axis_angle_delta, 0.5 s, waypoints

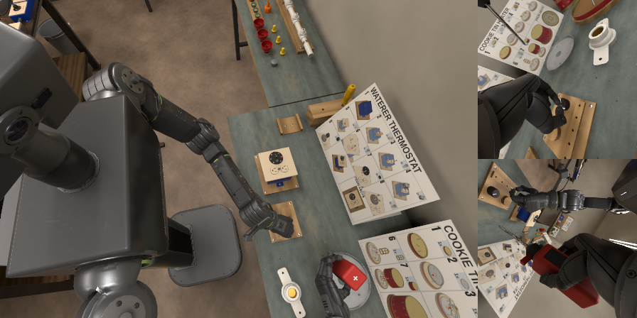R 494 -230 291, 79 56 -26, -58 82 0, 35, tips 20 11 104, 17 61 106, 2 58 106, -10 56 102, -24 83 88. L 402 -96 68, 7 10 -99, -81 59 0, 0, tips 14 -28 91, 16 -45 92, 6 -37 57, -8 -35 51, -17 -33 47. Base. Camera 286 -184 953, 3 40 -92, 98 -20 -6

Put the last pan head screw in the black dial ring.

right position: 0.0 0.1 0.1; rotation: -0.99 0.10 -0.13 0.1; gripper: 2.1; thumb: -0.4 2.7 -0.7; index: 0.0 -1.2 -0.3; middle: 0.1 -1.0 -0.3; ring: 0.0 -0.4 -0.1; little: 0.0 0.0 0.0
left position: 3.9 19.6 6.3; rotation: 0.56 0.73 0.40 0.1; thumb: 0.1 -0.4 -0.2; index: 0.0 0.3 -0.2; middle: 0.0 0.0 0.0; ring: 0.0 0.0 0.0; little: 0.0 0.0 0.0
base: 0.0 0.0 0.0
